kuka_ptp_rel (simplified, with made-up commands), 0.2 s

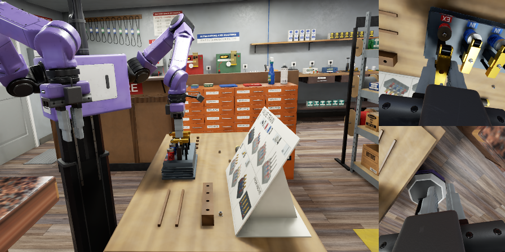R joints 139 21 25 80 -10 -82 39, 579 -247 309, 0 0 -100, 8 -100 0, 18. L joints 140 31 28 119 -43 -59 -66, 435 188 190, 0 1 -100, -72 69 1, 23. Torso joints 827. Base. Camera 1235 -447 474, -74 63 -25, 66 75 -5

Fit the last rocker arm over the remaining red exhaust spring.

R: PTP_REL {A1 0.07, A2 0.17, A3 -0.06, A4 0.11, A5 -0.07, A6 0.07, A7 -0.10}
L: PTP_REL {A1 -0.13, A2 -0.51, A3 0.04, A4 0.17, A5 -0.53, A6 0.73, A7 0.39}
L: GRIP(0.0)
